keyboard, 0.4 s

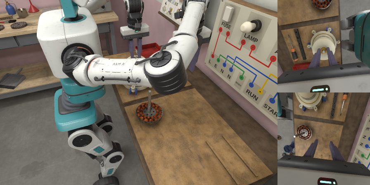R 182 413 594, 0 100 0, 95 0 32, 52. L -26 473 796, 0 100 0, -94 0 -33, 27. Base. Camera 649, -2 67 74, 100 2 0

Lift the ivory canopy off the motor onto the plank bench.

L> a1 r59 w5 x27
